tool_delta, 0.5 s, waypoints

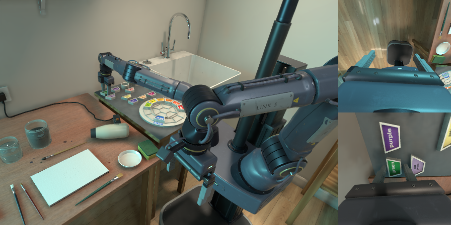R -331 698 1238, -6 100 4, 72 7 -69, 50. L 86 442 362, 0 100 0, -60 0 80, 110. Base. Camera 720, 6 55 83, 99 -10 0

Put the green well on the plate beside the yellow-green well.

R500500500500500500482 L500500500500500500500 B500500500
